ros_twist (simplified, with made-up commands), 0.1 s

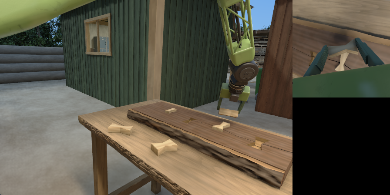R 1059 -168 988, 44 19 -88, 28 -96 -7, 80. Base. Camera 156 -318 1245, 79 56 -25, 59 -81 3

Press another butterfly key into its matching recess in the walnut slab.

twist: {linear: {x: 0.000, y: 0.000, z: 0.000}, angular: {x: 0.00, y: 0.00, z: 0.00}}
gripper: {position: 0.071}
cmd_vel: {linear: {x: -0.068, y: -0.298}, angular: {z: 0.27}}
